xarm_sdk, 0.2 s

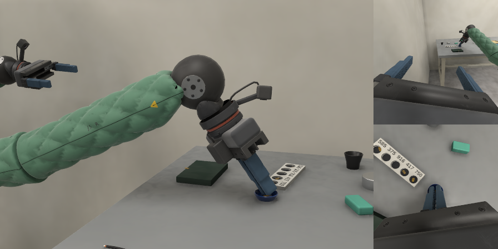R 680 -686 842, 42 -34 -85, -23 -94 26, 4. L 574 38 988, 54 -84 -7, -82 -50 -26, 110. Camera 207 -1166 1093, 54 81 -21, 83 -56 -3
right.set_servo_cartesian([680.5, -686.2, 841.6, 162.9, -27.9, -5.8])
right.set_gripper_position(31)
left.set_servo_cartesian([573.7, 38.5, 988.0, -105.4, -74.3, -132.5])
left.set_gripper_position(850)

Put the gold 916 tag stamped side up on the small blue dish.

right.set_servo_cartesian([681.0, -683.6, 841.7, 162.9, -28.0, -5.7])
right.set_gripper_position(54)
left.set_servo_cartesian([573.5, 38.5, 988.1, -105.1, -74.3, -132.8])
